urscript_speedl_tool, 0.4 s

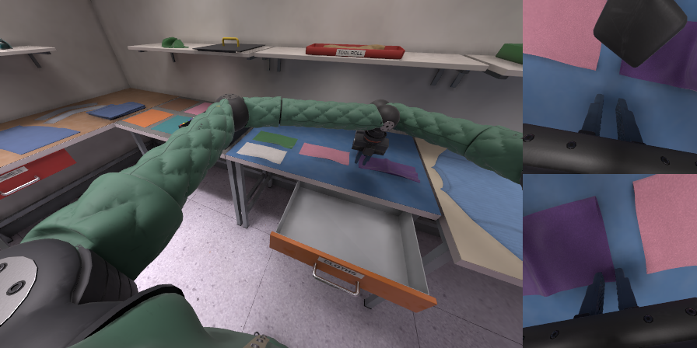R 497 489 719, 5 100 -3, -90 5 43, 18. L 419 446 593, 9 98 19, 91 0 -42, 20. Base. Camera 1272, 0 66 75, 100 1 0

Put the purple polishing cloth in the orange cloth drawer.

speedl(in_tool([0.002, 0.004, 0.027, 0.00, 0.00, 0.00]), a=5) # right
rq_move(214) # right
speedl(in_tool([-0.001, 0.000, -0.001, 0.00, 0.00, 0.00]), a=5) # left
rq_move(209) # left
set_base([0.000, 0.000, 0.000])
